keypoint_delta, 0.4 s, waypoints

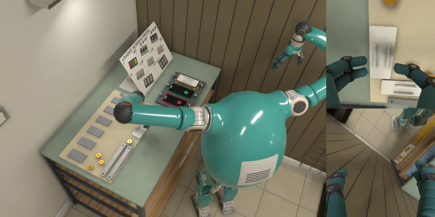R 666 1109 1167, 0 100 0, -97 0 -23, 126, tips 0 -75 146, 12 74 147, -12 74 147. L -122 1407 989, 3 100 -1, -88 3 47, 45, tips 0 32 130, 12 -30 130, -12 -30 131. Base. Camera 2262, 0 79 62, 100 0 0

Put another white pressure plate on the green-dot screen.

R500500500 L501542503495500503502501498t500500500i500499500m500500500 B500500500
